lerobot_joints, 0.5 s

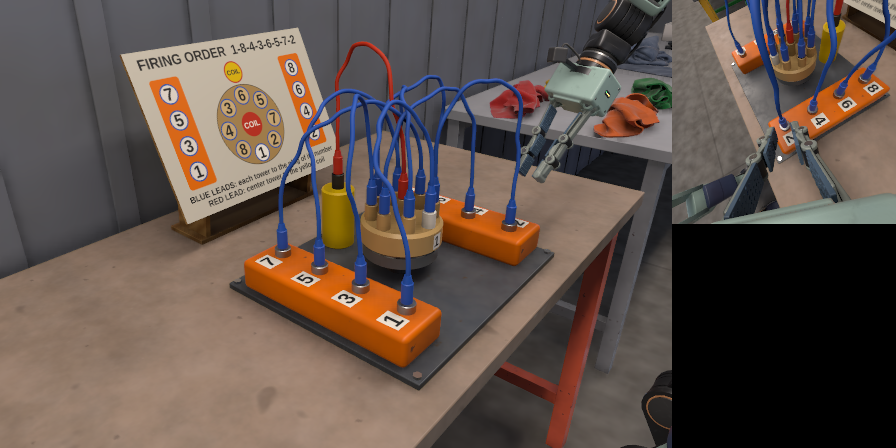R joints 37 20 29 131 50 38 -126, 424 96 967, 18 58 -79, 96 -29 0, 26. Torso joints 365. Base. Camera 93 1004 1311, 58 -68 -45, -76 -65 0
{"j1.pos": 36.9, "j2.pos": 19.9, "j3.pos": 28.5, "j4.pos": 131.4, "j5.pos": 50.2, "j6.pos": 37.6, "j7.pos": -125.5, "grip.pos": 19, "t1.pos": 364.7, "forward.pos": 0.0, "left.pos": 0.0, "turn_left.pos": 0.0}

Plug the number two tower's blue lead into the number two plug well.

{"j1.pos": 42.6, "j2.pos": 9.6, "j3.pos": 22.6, "j4.pos": 123.3, "j5.pos": 39.2, "j6.pos": 57.9, "j7.pos": -118.0, "grip.pos": 23, "t1.pos": 364.6, "forward.pos": 0.0, "left.pos": 0.0, "turn_left.pos": 0.0}
